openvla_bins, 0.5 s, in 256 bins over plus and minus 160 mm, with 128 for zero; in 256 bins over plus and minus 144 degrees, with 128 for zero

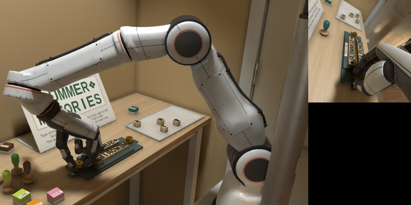R -226 176 964, -6 93 37, 89 -12 44, 14, tips 19 48 176, 34 82 177, 8 85 177, -14 58 83, -30 58 75. Base. Camera 571, 5 -93 -37

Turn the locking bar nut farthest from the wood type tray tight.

128 127 130 125 175 146 0 128 124 129 128 130 129 128 129 129 127 130 127 127 129 126 128 128 128
